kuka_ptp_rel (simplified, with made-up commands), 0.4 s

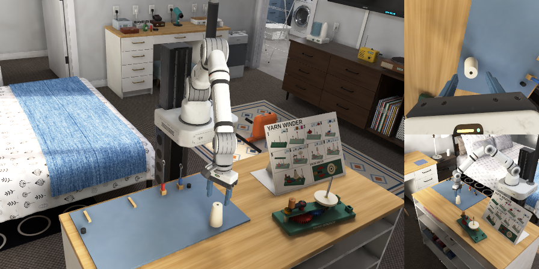R joints 25 44 89 0 48 45, 605 -255 985, 0 0 -100, -94 -34 0, 64. Torso joints 594. Base. Camera 1436 -959 1811, -71 52 -47, 56 83 8

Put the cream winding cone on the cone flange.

PTP_REL {A1 0.04, A2 3.32, A3 0.39, A4 -0.01, A5 -3.74, A6 -0.03}
